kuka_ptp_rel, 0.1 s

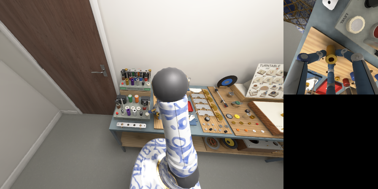R joints -37 27 -35 127 27 33 -20, 416 41 935, 0 0 -100, 100 4 0, 27, tips 0 -22 146, 20 11 146, -17 10 146. Torso joints 591. Base. Head 3 48. Camera 19 155 1614, 67 4 -74, 5 -100 0

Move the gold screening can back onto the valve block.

GRIP(30.3)
SET_index({index_x 2.3, index_y 0.6, index_z -0.6})
SET_middle({middle_x -2.2, middle_y 0.6, middle_z -0.7})
